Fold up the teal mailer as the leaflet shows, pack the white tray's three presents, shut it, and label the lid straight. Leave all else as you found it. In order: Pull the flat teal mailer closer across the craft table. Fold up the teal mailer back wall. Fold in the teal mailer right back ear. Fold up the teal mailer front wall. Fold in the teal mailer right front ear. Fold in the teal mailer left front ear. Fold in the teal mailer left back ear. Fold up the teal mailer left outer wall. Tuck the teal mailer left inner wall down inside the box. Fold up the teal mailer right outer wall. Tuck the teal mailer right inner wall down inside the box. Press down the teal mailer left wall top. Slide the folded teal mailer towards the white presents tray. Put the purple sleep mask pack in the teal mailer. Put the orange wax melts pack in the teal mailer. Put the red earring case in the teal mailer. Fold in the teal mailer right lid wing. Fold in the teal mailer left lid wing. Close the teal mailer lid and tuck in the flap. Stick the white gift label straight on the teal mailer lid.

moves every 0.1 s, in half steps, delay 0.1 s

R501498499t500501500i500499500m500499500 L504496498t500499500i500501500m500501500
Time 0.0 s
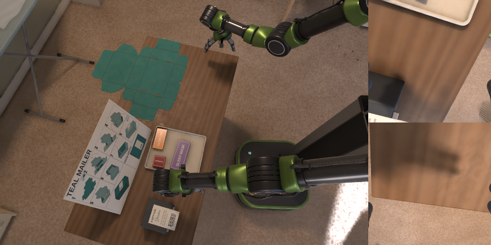C569 R550776461500600500400500504126t500425646i512574647m488574647e600699411 L502776278500600500600500496126t500575645i512426647m488426647e561679275

R473496494508506512500t500509500i500491500m500491500 L490482499506482505500t500491500i500509500m500509500
R429496489520514532500t500512500i500488500m500488500 L467460497516454515500t500488500i500512500m500512500
R389490480529522548500t500511500i500489500m500489500 L446438497525428523500t500489500i500511500m500511500
R367482471533528559500t500510499i500490499m500490499 L433424493531414528500t500489500i500511500m500511500
R359470461529534564500t500511500i500489500m500489500 L429418495535408529500t500489500i500511500m500511500
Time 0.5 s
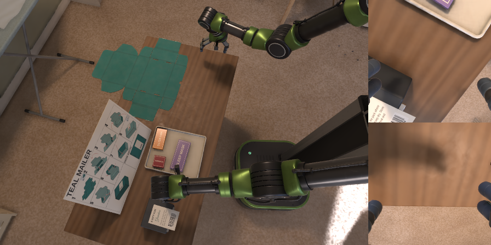C569 R536775460482597513403480512103t500439646i512559647m488559647e600701407 L494769279490599508596508526104t500561646i512440647m488440647e566685271

R359460456523538567500t500511500i500489500m500489500 L426418495537406531500t500489500i500511500m500511500
R362452450516540566500t500512500i500488500m500488500 L426418498537406531500t500489500i500511500m500511500
R366446443507542566500t500511500i500489500m500489500 L426418498537404531500t500489500i500511500m500511500
R372440435500544565500t500511500i500489500m500489500 L426418501536404532500t500489500i500511500m500511500
R378436427493546564500t500511500i500488500m500488500 L426418501536404532500t500489500i500511500m500511500
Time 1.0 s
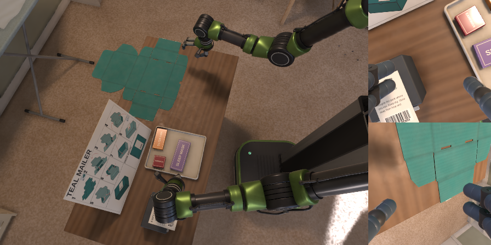C569 R508766451450580533426441531069t500456646i512542647m488542647e601703400 L479753278462591515559512580070t500544646i512457647m488457647e576693266

R384432419486548563500t500512500i500488500m500488500 L425418502536404532500t500489500i500512500m500512500
R388428412478548563500t500512500i500488500m500488500 L425420502536406532500t500488500i500512500m500512500
R396426406469550561500t500512500i500488500m500488500 L425420502536406532500t500488500i500512500m500512500
R402426400462550557500t500513500i500487500m500487500 L424420504536406532500t500487500i500513500m500513500
R408428393453550555500t500513500i500487500m500487500 L424418504536404532500t500487500i500513500m500513500
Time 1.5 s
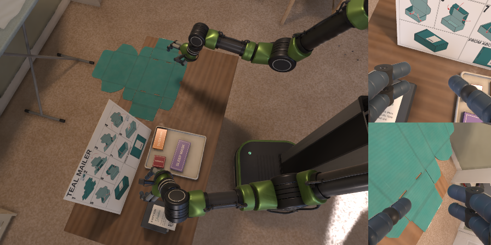C569 R486753435434561544469425558033t500474646i512525647m488525647e600703394 L463738279439579502499496600035t500526646i512474647m488474647e584698268

R412430385446550551500t500505499i500496499m500496499 L422420505534404531500t500497499i500502499m500502499
R421432379439548547500t500515494i500488496m500488496 L438432506528422528500t500489496i500509497m500509497
R426432373434546543500t500504499i500497499m500497499 L461454505517450520500t500496500i500505500m500505500
R433436369428544537500t500512496i500490497m500490497 L482476502508476512500t500490497i500508498m500508498
R438440366422542532500t500496503i500501502m500501502 Lt500483492i500513495m500513495
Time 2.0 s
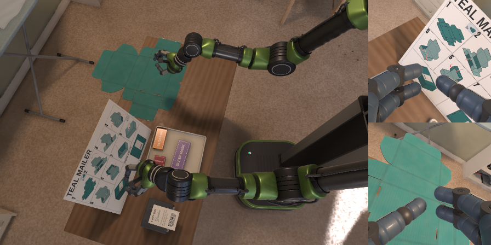C569 R469740412431557544514451586008t500488643i512513645m488513645e596702389 L452726279431570484456476587012t500514644i512485646m488485646e585699272

R445442361419538527500t500503499i500497499m500497499 Lt500502501i500499501m500499501
R449444359416536521500t500495503i500504502m500504502 Lt500498500i500502500m500502500
R454446358414532517500t500496501i500502501 Lt500509505i500494503m500494503
R458448359414530511500t500496502m500503502 Lt500506503
R468456384430522509500i500501501
